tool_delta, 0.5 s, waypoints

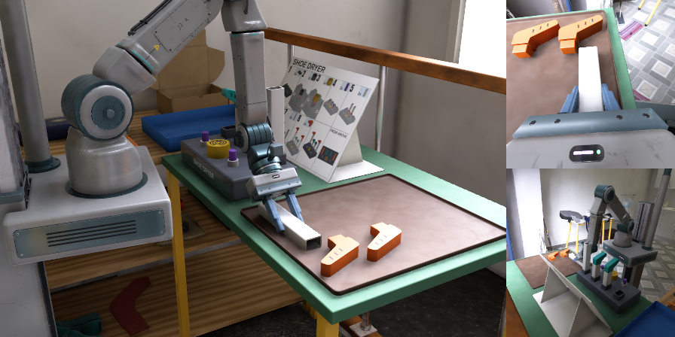R 70 539 1042, 34 71 -62, -88 0 -47, 39. Base. Camera 560, -1 36 93, 100 2 0

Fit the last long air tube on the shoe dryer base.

R531500448501501520489
